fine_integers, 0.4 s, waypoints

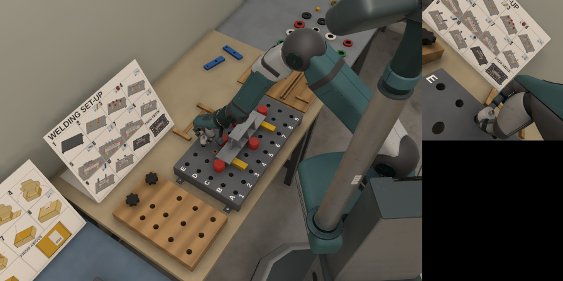R 387 451 910, 1 2 -100, 61 79 2, 10, tips 15 29 124, 15 64 125, 7 45 63. Base. Camera -473 476 2050, 60 -4 -80, -6 -100 0
38743,45116,91016,10040,29675,305,978,1540,2949,12420,1544,6382,12531,685,4471,6302,0,0,0

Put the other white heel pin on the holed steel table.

38695,45201,89951,10020,29708,313,0,1633,4208,12094,1723,5148,12174,683,4483,6308,28,0,-1
